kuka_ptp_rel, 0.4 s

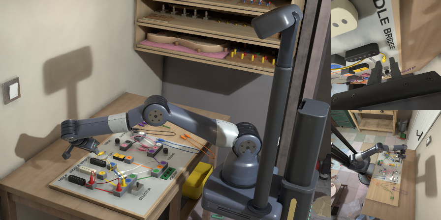R joints -26 77 25 -37 98 -62, 662 145 57, -1 -67 -74, 100 -1 0, 21. Torso joints 508. Base. Camera -272 1505 1035, 37 -82 -43, -90 -43 5

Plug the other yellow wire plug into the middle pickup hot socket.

PTP_REL {A1 5.22, A2 -1.77, A3 1.55, A4 9.27, A5 0.00, A6 7.25}
GRIP(17.9)
